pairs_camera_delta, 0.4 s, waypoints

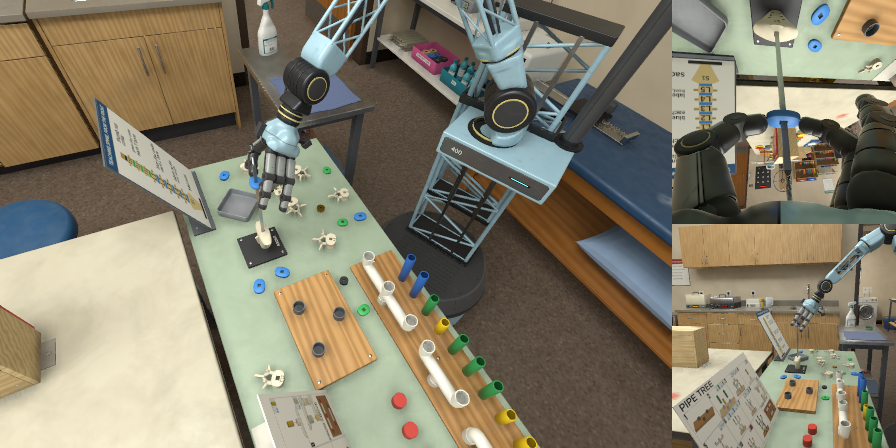R -205 -111 885, -49 78 38, 54 62 -57, 38, tips 0 -33 158, 30 101 174, 0 29 160, -30 101 174. Base. Camera 934, 8 -62 -78

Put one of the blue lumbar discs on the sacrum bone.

position x=-6 y=+51 z=+63 rotation rx=-1.3 ry=-1.6 rz=+1.2 grip=-10 thumb thumb_x=+0 thumb_y=+3 thumb_z=-1 index index_x=+0 index_y=+0 index_z=+0 middle middle_x=+0 middle_y=-6 middle_z=-2 ring ring_x=+0 ring_y=+0 ring_z=+0
